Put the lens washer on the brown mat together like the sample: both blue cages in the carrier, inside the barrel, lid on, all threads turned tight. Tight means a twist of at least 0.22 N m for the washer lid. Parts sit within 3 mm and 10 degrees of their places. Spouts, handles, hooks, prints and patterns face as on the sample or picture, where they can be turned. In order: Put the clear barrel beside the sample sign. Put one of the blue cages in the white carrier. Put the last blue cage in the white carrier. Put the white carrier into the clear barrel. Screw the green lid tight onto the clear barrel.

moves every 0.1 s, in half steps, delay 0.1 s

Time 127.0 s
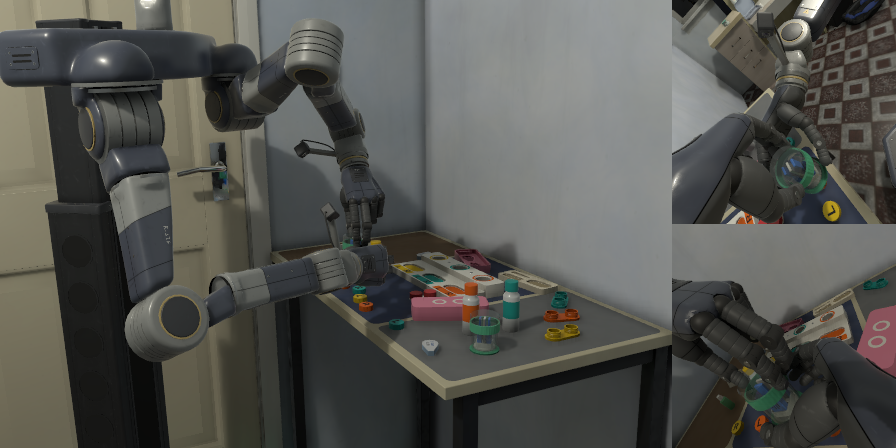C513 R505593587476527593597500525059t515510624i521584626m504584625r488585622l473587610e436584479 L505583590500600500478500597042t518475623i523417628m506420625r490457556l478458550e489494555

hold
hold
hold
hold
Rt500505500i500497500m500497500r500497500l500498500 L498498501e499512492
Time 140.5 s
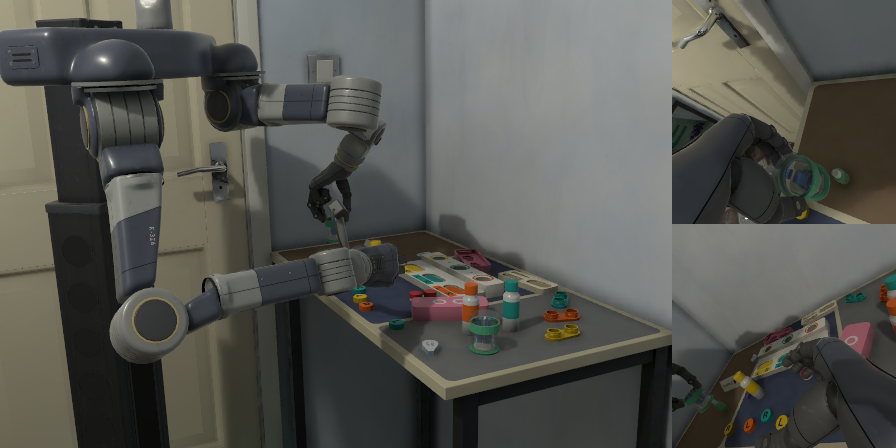C513 R509589573476527593597500525084t515497624i521596625m504597625r488597621l473594607e431583476 L492587657506600501591495458040t515487624i523429626m505434625r490457555l478458551e505517565

L479502603501484497500t503463490i499521493m501513495
L480506600502484499500t503466492i499519494m500512495
L482514590504484498500
L486528565503488497500t504461489i497521493m499514494
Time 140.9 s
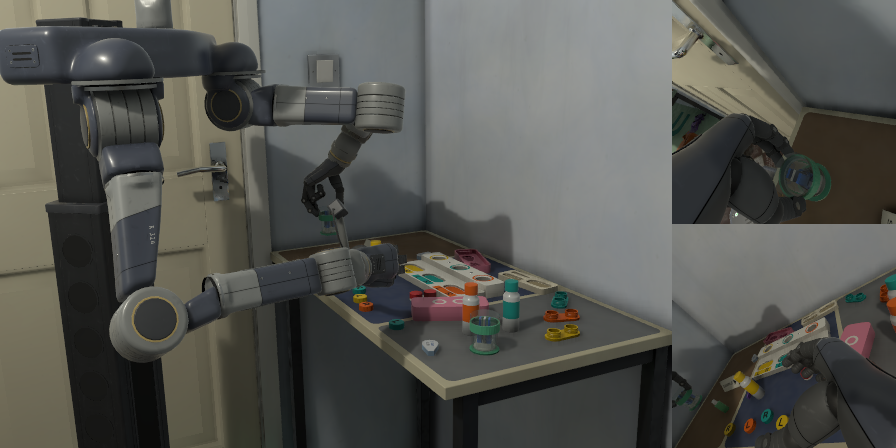C513 R509589573476527593597500525084t515497624i521596625m504597625r488597621l473594607e430583476 L488589680506600503595495470041t514487624i524430626m507433625r490457555l478458551e518520590

L490542537501494497500t504457487i497524492m499516493
L494552516502498499500t504458488i497523492
L497554503t504466492i497520494m499512495
L499544498
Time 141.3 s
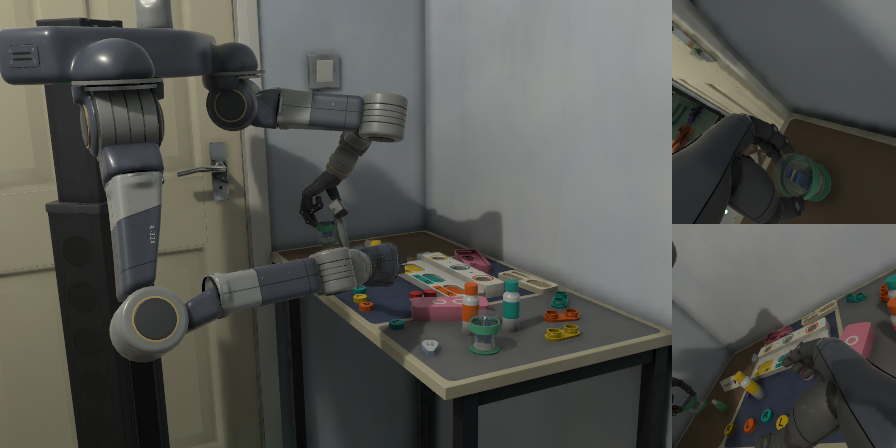C513 R509589573476527593597500525084t515497624i521596625m504597625r488597621l473594607e431583476 L486599687507600504596494474040t514487624i525430626m507433625r490457555l478458551e520526602

L498530496
L497520499
L497514499
hold
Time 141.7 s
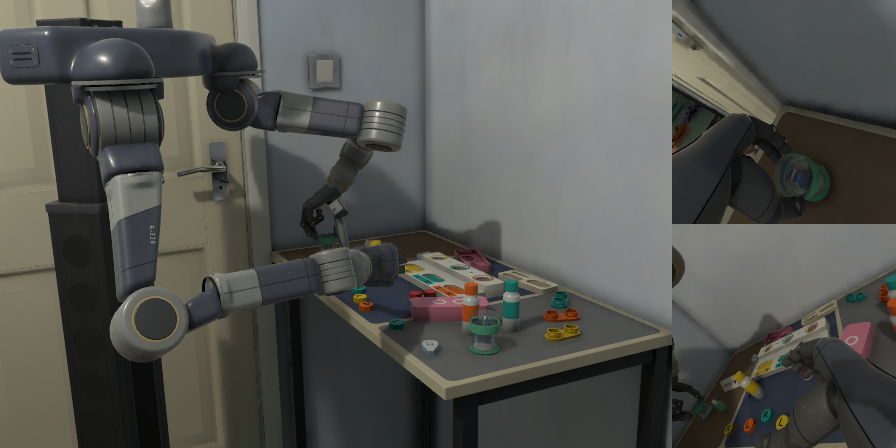C513 R509589573476527593597500525084t515497624i521596625m504597625r488597621l473594607e431583476 L487605687507600505596494474041t515487624i524430626m506433625r490457555l478458551e520530603

Lt504461490i497522493m500514495
Lt504457487i497524492m500516494
Lt505453484i497526491m499517493
Lt503463491i498520494m499513495
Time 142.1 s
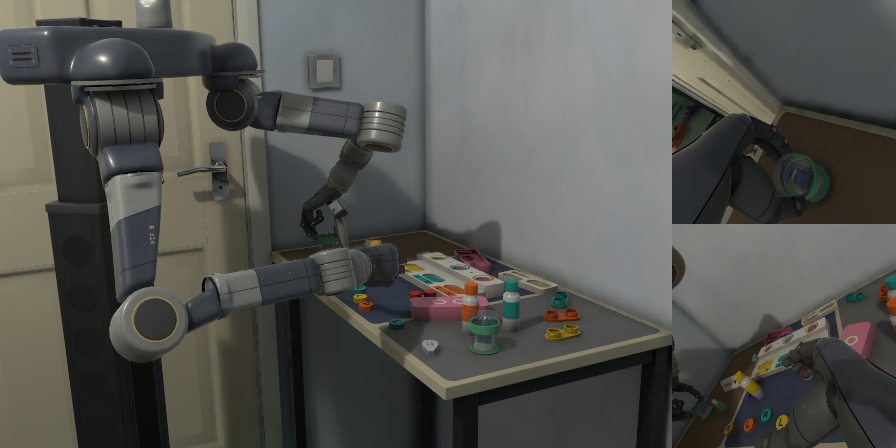C513 R509589573476527593597500525084t515497624i521596625m504597625r488597621l473594607e431583476 L487606687507600505596494474041t515487624i524430626m507433625r490457555l478458551e520530603

Lt501487499i499507499m500505499
Lt500501500i500499500m501499500
L498500496t500502500i499498500m500498500
Lt500502500i500496500m500496500
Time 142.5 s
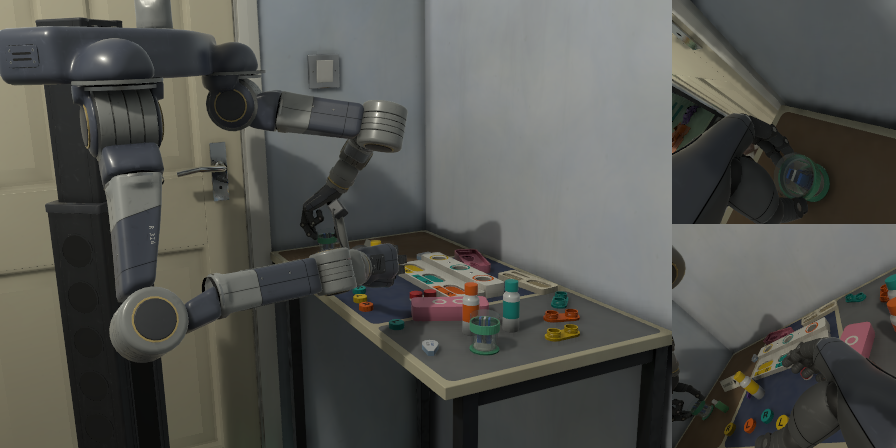C513 R509589573476527593597500525084t515497624i521596625m504597625r488597621l473594607e431583476 L487606687507600505596494474044t515490624i524429626m507433625r490457555l478458551e520531603

L497500499t500503500i500496500m500496500
L497496499t500508499i500488499m500484500r500502504l500501504
L497482499t500508500i500487500m500483501r500501503l500501503
L497464499t500503500m500486500r500502507l501502506
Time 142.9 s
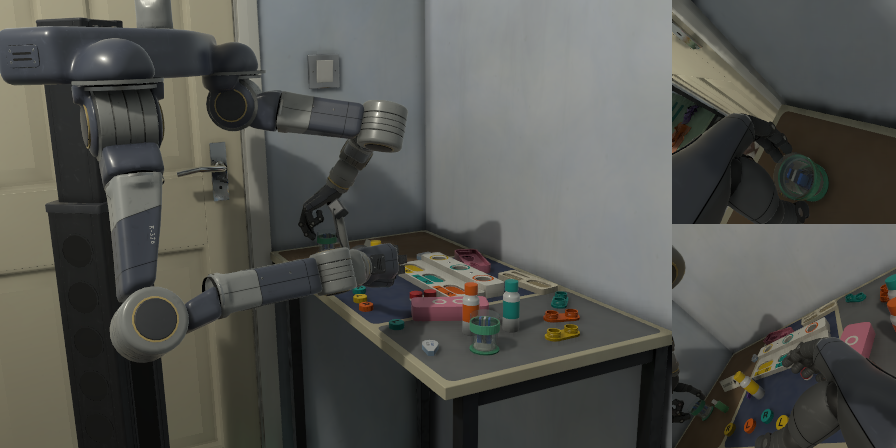C513 R509589573476527593597500525084t515497624i521596625m504597625r488597621l473594607e431583476 L487605687507600504596494474059t515495624i524420625m507422625r490458557l478459552e520530603

L494442492t500498500r500501503l501501503
L488426481t500496500r500503504
L480432463r500501503l500500502
L472444451r500500504
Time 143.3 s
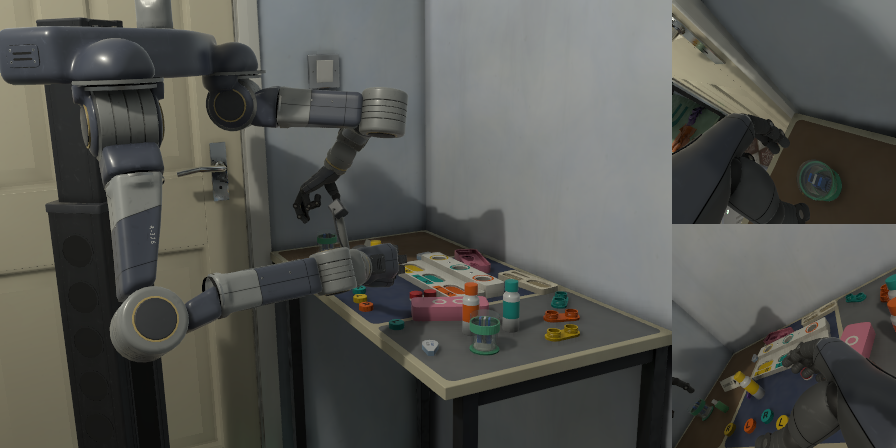C513 R509589573476527593597500525084t515497624i521596625m504597625r488597621l473594607e431583476 L485592684508600504596494474067t515495624i524413626m507412625r490460562l478460556e520524600

L475460456e490480456
L481476471l501500502e493490473
L490488487e496498485
hold
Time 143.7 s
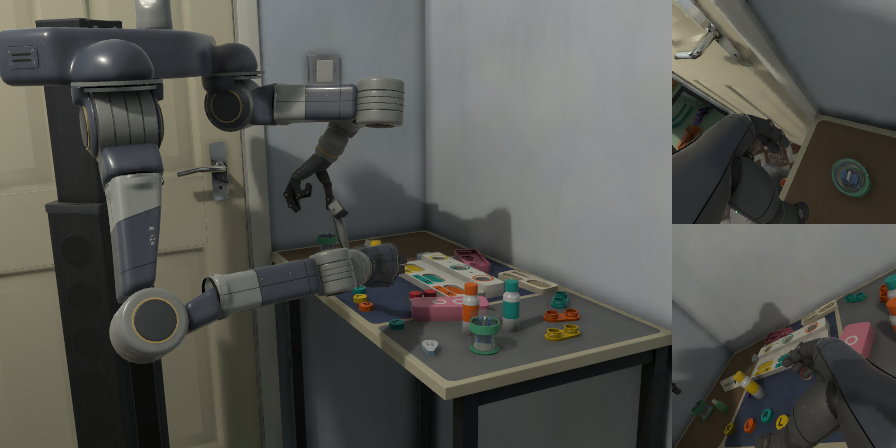C513 R509589573476527593597500525084t515497624i521596625m504597625r488597621l473594607e431583476 L481584676508600504596494474067t515494624i524413626m507412625r490460566l479461559e518518591

hold
hold
hold
hold
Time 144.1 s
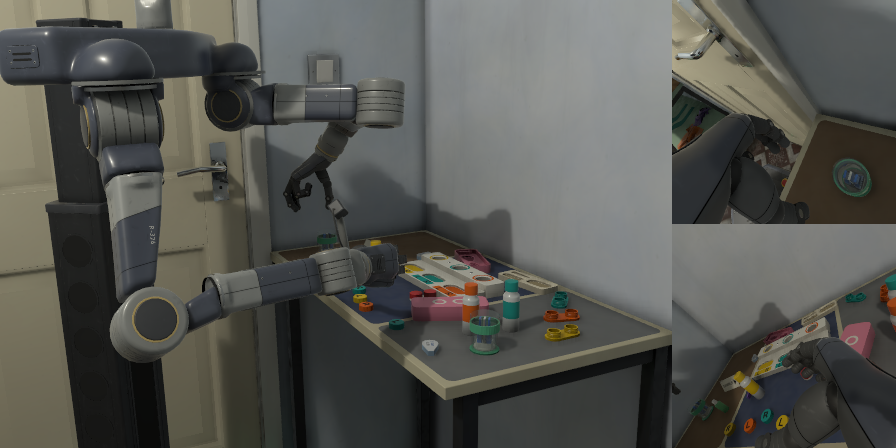C513 R509589573476527593597500525084t515497624i521596625m504597625r488597621l473594607e431583476 L481584676508600504596494474067t515494624i524413626m507412625r490460566l479461559e518518590

hold
hold
hold
hold
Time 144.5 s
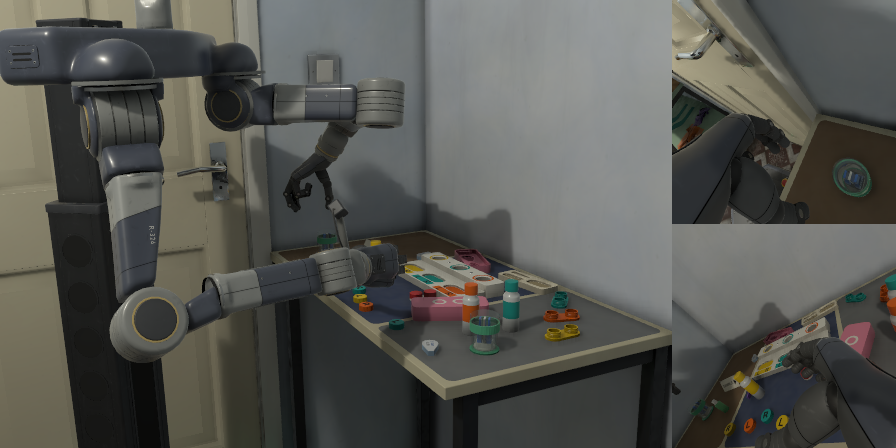C513 R509589573476527593597500525084t515497624i521596625m504597625r488597621l473594607e431583476 L481584676508600504596494474067t515494624i524413626m507412625r490460566l479461559e518518590

hold
hold
hold
hold
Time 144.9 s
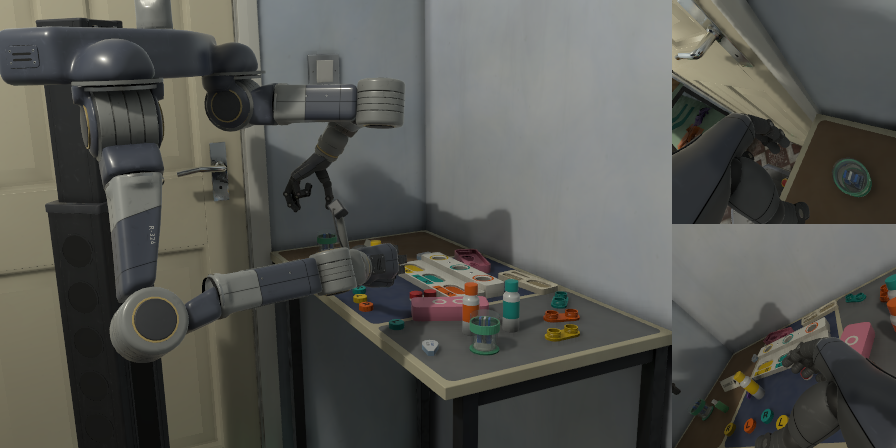C513 R509589573476527593597500525084t515497624i521596625m504597625r488597621l473594607e431583476 L481584676508600504596494474067t515494624i524413626m507412625r490460566l479461559e518518590

done
